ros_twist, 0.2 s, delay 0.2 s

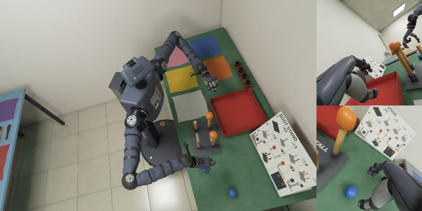R 494 -295 144, -1 0 -100, 91 42 -1, 72, tips 15 3 124, 24 90 125, 7 90 125, -10 40 66, -22 39 60. L 444 242 157, 44 -64 -63, -48 43 -77, 44, tips 15 -17 124, 23 -76 125, 6 -77 125, -10 -40 66, -22 -39 59. Base. Camera 599 -632 1489, -33 43 -84, 93 31 -21

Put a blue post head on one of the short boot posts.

right_twist: {linear: {x: -0.004, y: -0.006, z: -0.100}, angular: {x: 0.00, y: 0.00, z: 0.00}}
right_gripper: {position: 0.072}
right_thumb: {thumb_x: 0.000, thumb_y: 0.000, thumb_z: 0.000}
right_index: {index_x: 0.000, index_y: 0.000, index_z: 0.000}
right_middle: {middle_x: 0.000, middle_y: 0.000, middle_z: 0.000}
right_ring: {ring_x: 0.000, ring_y: 0.000, ring_z: 0.000}
right_little: {little_x: 0.000, little_y: 0.000, little_z: 0.000}
left_twist: {linear: {x: 0.000, y: 0.000, z: 0.000}, angular: {x: 0.00, y: 0.00, z: 0.00}}
left_gripper: {position: 0.044}
left_thumb: {thumb_x: 0.000, thumb_y: 0.000, thumb_z: 0.000}
left_index: {index_x: 0.000, index_y: 0.000, index_z: 0.000}
left_middle: {middle_x: 0.000, middle_y: 0.000, middle_z: 0.000}
left_ring: {ring_x: 0.000, ring_y: 0.000, ring_z: 0.000}
left_little: {little_x: 0.000, little_y: 0.000, little_z: 0.000}
cmd_vel: {linear: {x: 0.000, y: 0.000}, angular: {z: 0.00}}
